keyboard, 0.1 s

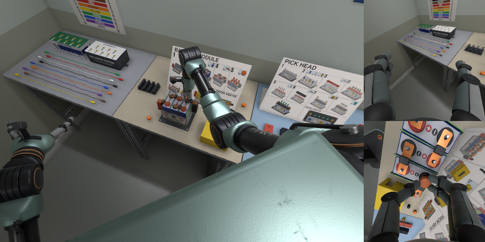R 31 637 525, 0 100 -1, -10 1 99, 14, tips 0 -16 145, 12 15 146, -12 15 147. L -445 452 263, -40 37 84, 91 25 33, 126, tips 0 75 145, 12 -74 147, -12 -74 147. Base. Camera 801, 0 86 52, 100 0 0

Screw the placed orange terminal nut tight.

R> r1 w1 e13 x14
